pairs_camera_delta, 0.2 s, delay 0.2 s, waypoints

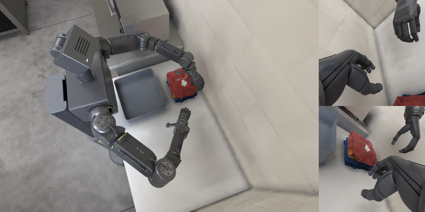R 149 59 1137, 12 15 98, 26 -96 12, 35, tips 13 15 104, 18 63 105, 3 64 105, -10 64 102, -23 66 92. L 227 -120 1114, 16 37 92, -59 -71 39, 35, tips 13 -16 105, 17 -64 105, 4 -64 105, -11 -64 102, -23 -66 92. Base. Camera 1208, -5 -40 -92

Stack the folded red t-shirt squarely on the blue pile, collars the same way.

R: position x=-11 y=+11 z=-26 rotation rx=+0.0 ry=+0.0 rz=-0.2 grip=+45 thumb thumb_x=+0 thumb_y=-26 thumb_z=-1 index index_x=+0 index_y=+24 index_z=-1 middle middle_x=+0 middle_y=+26 middle_z=+0 ring ring_x=+0 ring_y=+24 ring_z=+0 little little_x=+0 little_y=+20 little_z=-5 | L: position x=-16 y=-1 z=-15 rotation rx=+0.2 ry=+0.0 rz=+0.2 grip=+45 thumb thumb_x=+0 thumb_y=+26 thumb_z=-1 index index_x=+0 index_y=-24 index_z=+0 middle middle_x=+0 middle_y=-26 middle_z=+0 ring ring_x=+0 ring_y=-24 ring_z=+0 little little_x=+0 little_y=-21 little_z=-6 | base forward=+0 left=+0 turn_left=-0.1
